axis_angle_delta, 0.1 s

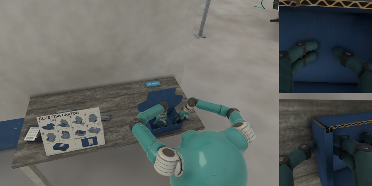R 441 -134 40, 4 33 -94, 10 94 33, 19, tips 0 -23 144, 12 13 146, -12 13 146. L 478 10 18, 2 0 -100, 10 99 0, 29, tips 0 23 144, 12 -22 145, -12 -24 145. Base. Camera -284 518 1236, 67 -28 -69, -37 -93 2

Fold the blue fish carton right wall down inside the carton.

right position: 0.0 0.2 0.1; rotation: 1.00 -0.03 0.00 3.4; gripper: 0.4; thumb: 0.0 2.3 -0.9; index: 0.0 -1.3 -0.6; middle: 0.0 -1.3 -0.6
left position: -0.1 0.1 -0.8; rotation: -0.44 0.87 0.24 0.3; gripper: 3.8; thumb: 0.0 0.4 0.2; index: 0.0 -0.5 0.2; middle: 0.0 -0.3 0.1
base: 0.0 0.0 0.0
